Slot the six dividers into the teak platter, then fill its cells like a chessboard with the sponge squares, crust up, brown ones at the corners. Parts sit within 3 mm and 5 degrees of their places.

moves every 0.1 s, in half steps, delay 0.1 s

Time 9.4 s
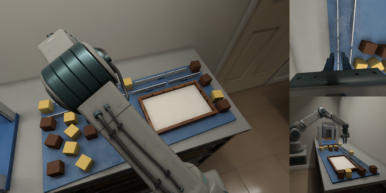C555 R436651366500600499539499408020e476553297

R503532500
R502510499
hold
hold
R503514500
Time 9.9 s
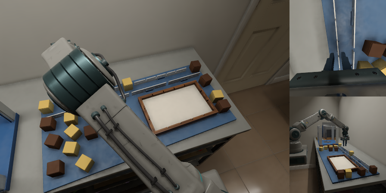C555 R436657366500600499534499406020e474557299

R506528501
R504540499500502500500
R502542499
R502538499
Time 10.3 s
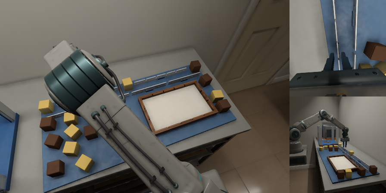C555 R437662366500600499534499406020e474559300

R503528500
R500514500
hold
R500500500
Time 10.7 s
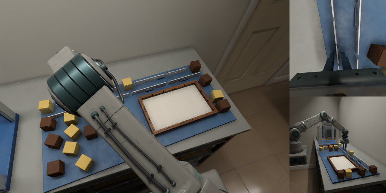C555 R437668366500600499533499406020e473563301

R502500499500500500480
hold
R500500500
hold
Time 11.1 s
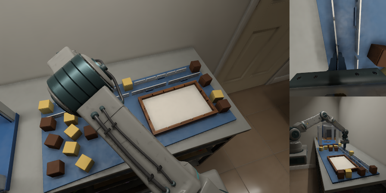C555 R437668366500600499533499406003e473563301

hold
hold
R500478500
R502452499
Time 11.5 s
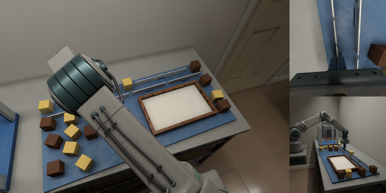C555 R437668366500600499533499406003e473563301

R512422498
R529410497
R561428496
R596460494
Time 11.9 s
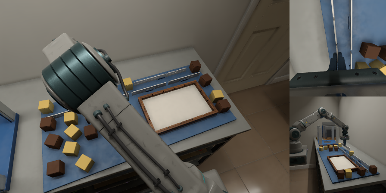C555 R441652366500600500534500406003e476554298

R616484493
R617494492
R616500490e543458496
R617500492
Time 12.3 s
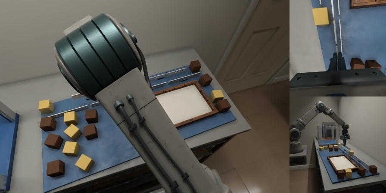C555 R461649364500600499534500406003e487541296

R619500491
R619500491
R619500491
R617498492
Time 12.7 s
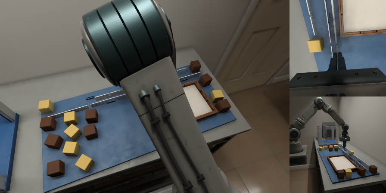C555 R488649362500600499534500406003e497533296

R617500492
R617500492
R618500489
R618502489
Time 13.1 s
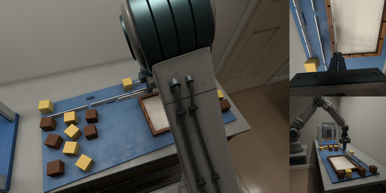C555 R513649360500600499534500406003e509529298

R613514490
R605528492
R573540495
R540544498
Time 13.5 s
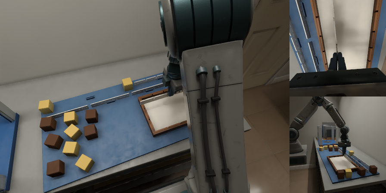C555 R535653359499600499534500406003e520528301

R514530499500500497500
hold
hold
hold
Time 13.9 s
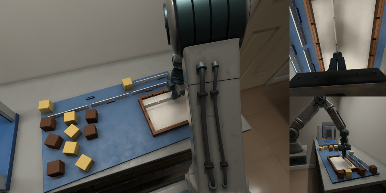C555 R538658358500600499534499406003e522531305

R499506498498502501500
R499512498500502503500
R499514498
R500514500
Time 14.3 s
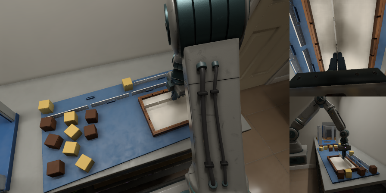C555 R538659358499600499533500406003e523531306

R498508501
R497506503
R497506505
R497506505
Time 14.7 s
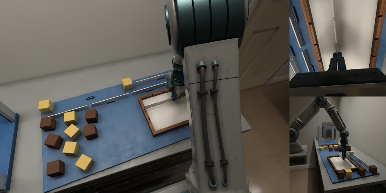C555 R538660358499600499533500406003e523532307

R497506505
R498502504
R500502500
R500504497
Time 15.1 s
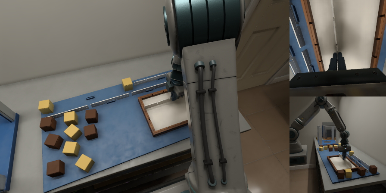C555 R538661359499600499533499406003e522533308

R500508497
R502512499
R501514502
R501512502
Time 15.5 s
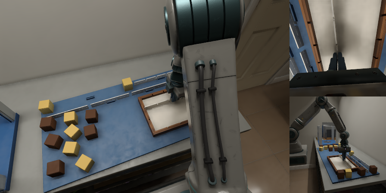C555 R538663359499600499533500406003e523533309

hold
hold
R500500500499500498512
hold
